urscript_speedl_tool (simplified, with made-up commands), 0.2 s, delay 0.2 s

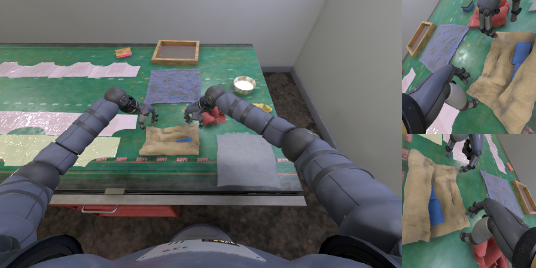R -28 605 483, 8 100 -6, -81 10 57, 47, tips 15 16 125, 23 78 126, 6 78 125, -10 40 66, -21 39 59. L -240 596 468, -8 98 -17, -46 -19 -86, 47, tips 15 -16 125, 24 -77 125, 6 -78 125, -10 -40 66, -22 -39 59. Base. Head 0 55. Camera 1504, 0 82 57, 100 0 0

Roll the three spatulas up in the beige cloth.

right: speedl(in_tool([0.000, 0.012, -0.007, -0.09, -0.03, -0.36]), a=5)
right: rq_move(130)
right: set_thumb([0.000, 0.000, 0.000])
right: set_index([0.000, 0.000, 0.000])
right: set_middle([0.000, 0.000, 0.000])
right: set_ring([0.000, 0.000, 0.000])
right: set_little([0.000, 0.000, 0.000])
left: speedl(in_tool([0.003, -0.011, -0.004, 0.16, -0.12, 0.62]), a=5)
left: rq_move(131)
left: set_thumb([0.000, 0.000, 0.000])
left: set_index([0.000, 0.000, 0.000])
left: set_middle([0.000, 0.000, 0.000])
left: set_ring([0.000, 0.000, 0.000])
left: set_little([0.000, 0.000, 0.000])
set_base([0.000, 0.000, 0.00])
set_head([0.00, 0.00])
